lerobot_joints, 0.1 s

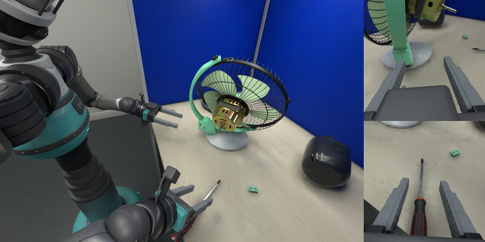R joints 89 103 -120 128 -112 11 -2, 362 -285 81, 71 39 -58, 51 -86 5, 50. L joints -4 40 -34 133 -6 -29 36, 395 37 104, 82 -54 -20, -55 -84 0, 62. Torso joints 157. Camera 256 -515 507, 22 78 -58, 95 -30 -3
{"right_j1.pos": 88.9, "right_j2.pos": 103.1, "right_j3.pos": -120.5, "right_j4.pos": 127.9, "right_j5.pos": -112.0, "right_j6.pos": 11.2, "right_j7.pos": -1.6, "right_grip.pos": 62, "left_j1.pos": -4.5, "left_j2.pos": 40.4, "left_j3.pos": -33.5, "left_j4.pos": 133.2, "left_j5.pos": -5.6, "left_j6.pos": -28.9, "left_j7.pos": 36.0, "left_grip.pos": 78, "t1.pos": 156.8}

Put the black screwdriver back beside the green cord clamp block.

{"right_j1.pos": 91.0, "right_j2.pos": 101.3, "right_j3.pos": -118.0, "right_j4.pos": 128.9, "right_j5.pos": -114.2, "right_j6.pos": 20.8, "right_j7.pos": 4.0, "right_grip.pos": 62, "left_j1.pos": -4.5, "left_j2.pos": 40.5, "left_j3.pos": -33.5, "left_j4.pos": 133.2, "left_j5.pos": -5.6, "left_j6.pos": -28.9, "left_j7.pos": 36.1, "left_grip.pos": 78, "t1.pos": 156.8}
